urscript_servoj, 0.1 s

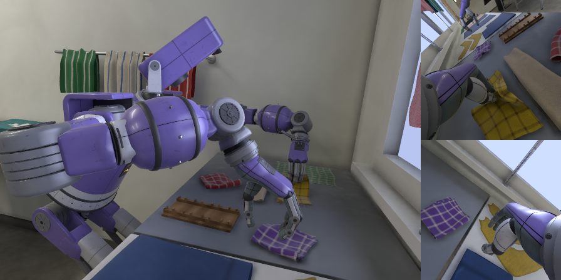R joints 130 78 -81 122 -110 75 -131, 514 -302 894, 0 0 -100, 100 -5 0, 45, tips 15 17 124, 21 77 126, 4 77 125, -13 77 122. L joints 124 43 -86 71 122 -76 -68, 592 170 832, 0 0 -100, 4 100 0, 0, tips 14 -39 126, 20 -54 126, 3 -52 127, -13 -47 122. Torso joints 260. Base. Camera 503 -798 1157, -22 95 -21, 97 23 6
servoj([2.2644, 1.3569, -1.4191, 2.1287, -1.9271, 1.3059, -2.2875]) # right
rq_move(136) # right
set_thumb([0.015, 0.017, 0.124]) # right
set_index([0.021, 0.077, 0.126]) # right
set_middle([0.004, 0.077, 0.125]) # right
set_ring([-0.013, 0.077, 0.122]) # right
servoj([2.1723, 0.7460, -1.5082, 1.2384, 2.1229, -1.3328, -1.1886]) # left
rq_move(255) # left
set_thumb([0.014, -0.039, 0.126]) # left
set_index([0.020, -0.054, 0.126]) # left
set_middle([0.003, -0.052, 0.127]) # left
set_ring([-0.013, -0.047, 0.122]) # left
set_torso([0.260])
set_base([0.000, 0.000, 0.0000])

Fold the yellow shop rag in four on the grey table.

rq_move(135) # right
set_index([0.021, 0.077, 0.125]) # right
servoj([2.2122, 0.7278, -1.4886, 1.2194, 2.1251, -1.3724, -1.1521]) # left
set_thumb([0.019, -0.073, 0.110]) # left
set_index([0.019, -0.034, 0.117]) # left
set_middle([0.005, -0.041, 0.121]) # left
